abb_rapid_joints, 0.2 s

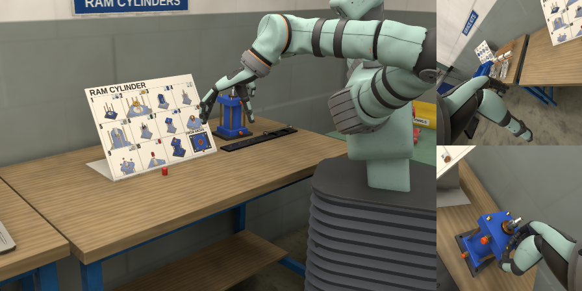R joints 121 93 -120 112 -126 58 -128, 534 -378 156, 0 0 -100, 97 -26 0, 5, tips 15 26 91, 15 52 92, 5 37 62. L joints 74 147 -50 132 129 -69 57, 328 436 309, 0 0 -100, -94 -35 0, 81, tips 13 10 103, 18 -89 104, 3 -90 105. Torso joints 203. Base. Camera 25 1327 576, 32 -89 -33, -94 -35 1
T_ROB_R: MoveAbsJ [121.1,93.1,-119.6,111.9,-126.1,58.1,-127.7], vmax, fine, tool0;
T_ROB_R: g_MoveTo 5.3;
T_ROB_R: Set_thumb [14.7,26.2,90.9];
T_ROB_R: Set_index [14.9,51.5,91.6];
T_ROB_R: Set_middle [5.1,36.7,61.7];
T_ROB_L: MoveAbsJ [73.7,146.9,-49.9,131.6,128.7,-69.3,57.3], vmax, fine, tool0;
T_ROB_L: g_MoveTo 80.6;
T_ROB_L: Set_thumb [12.7,10.3,103.3];
T_ROB_L: Set_index [17.8,-89.0,104.3];
T_ROB_L: Set_middle [3.4,-89.5,105.2];
Set_torso [203.1];
Set_base [0.0,0.0,0.0];

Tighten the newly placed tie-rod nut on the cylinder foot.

T_ROB_R: MoveAbsJ [121.5,89.3,-119.4,111.9,-131.8,69.1,-115.7], vmax, fine, tool0;
T_ROB_R: g_MoveTo 0.0;
T_ROB_R: Set_thumb [16.2,37.7,83.8];
T_ROB_R: Set_index [17.4,40.0,84.6];
T_ROB_R: Set_middle [5.1,36.7,59.2];
T_ROB_L: MoveAbsJ [73.6,146.8,-49.9,131.5,128.7,-69.3,57.3], vmax, fine, tool0;
Set_base [0.2,-0.1,0.0];
